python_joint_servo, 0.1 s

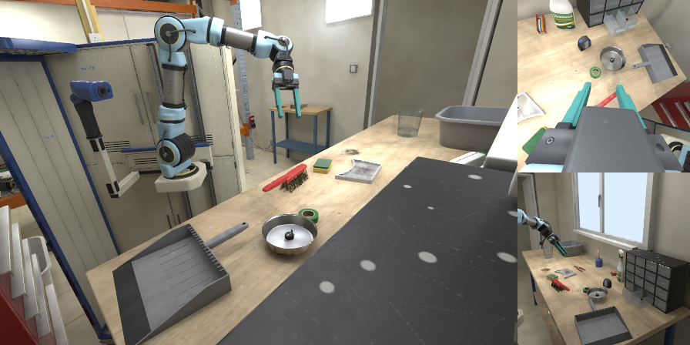R joints 19 6 22 102 -43 76 91, 601 -279 300, 3 -63 -78, -97 -20 12, 48. Torso joints 625. Camera 524 -1070 457, -4 91 -41, 100 1 -8
arm.servo_j([0.337, 0.111, 0.379, 1.780, -0.751, 1.329, 1.580])
arm.gripper.move(0.048)
torso.move(0.625)

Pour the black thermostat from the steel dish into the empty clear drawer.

arm.servo_j([0.326, 0.174, 0.350, 1.809, -0.834, 1.326, 1.784])
arm.gripper.move(0.045)
